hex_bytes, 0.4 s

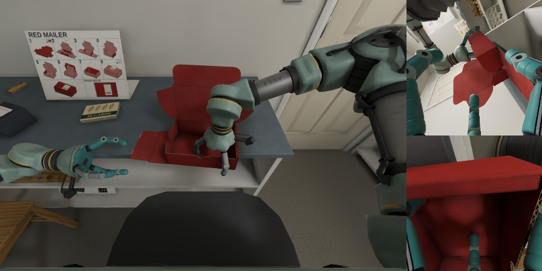R 47 460 312, -2 100 6, -68 3 -74, 121, tips 0 -69 147, 59 34 146, -59 34 146. L -252 399 245, 99 14 4, -14 99 0, 100, tips 0 58 147, 50 -29 147, -50 -29 147. Base. Head 0 49. Camera 1274, 0 75 66, 100 0 0

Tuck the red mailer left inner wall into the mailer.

8008008008008008002CE8008008008008008008008008007E5C006AC8747987F14C4800800800800800800800800800800800800800800
